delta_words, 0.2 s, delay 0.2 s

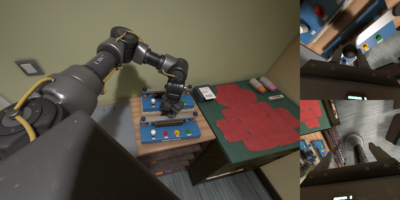R 427 231 -16, 0 100 0, 23 0 -97, 110. L 113 603 428, 1 100 0, 67 0 -74, 42. Head 40 49. Camera 1596, 0 75 66, 100 0 0

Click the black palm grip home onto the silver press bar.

R away 1 L right 1 down 2 near 1 tipaway 0 close 6
